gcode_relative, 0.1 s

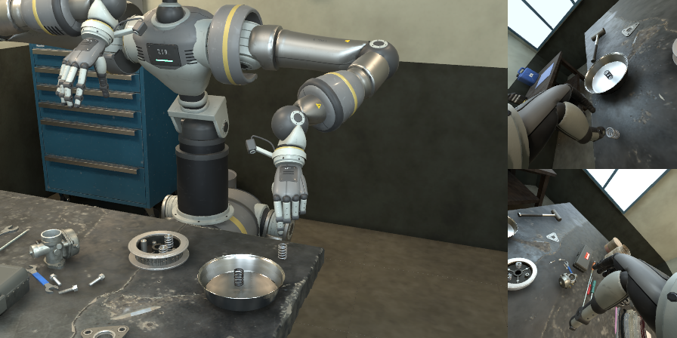R 596 33 298, 0 0 -100, 100 0 0, 81, tips 13 -10 103, 18 89 104, 3 90 105, -11 90 102, -24 88 86. L 563 421 77, 0 0 -100, -95 -30 0, 17, tips 12 -19 104, 13 -60 105, 6 -37 62, -8 -33 55, -18 -33 50. Camera 1482 700 521, -89 -32 -33, -35 94 2

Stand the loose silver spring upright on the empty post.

T2 G91 G1 X-3.2 Y0.6 Z-5.4 A0.0 B0.0 C0.0 S16.9
